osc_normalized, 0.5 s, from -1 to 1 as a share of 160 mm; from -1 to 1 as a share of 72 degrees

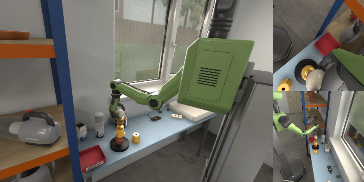R 531 -163 294, -16 -55 -82, 20 80 -57, 51, tips 16 12 124, 21 78 125, 4 79 125, -12 74 122. Base. Camera 55 555 812, 42 -83 -36, -88 -47 7

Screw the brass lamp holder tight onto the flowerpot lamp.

[0.019, -0.012, -0.006, -0.036, 0.013, -0.829, 0.25, -0.005, 0.008, -0.001, 0.004, 0.007, 0.005, 0.000, 0.000, 0.000, 0.000, 0.000, 0.000, 0.000, 0.000, 0.000]
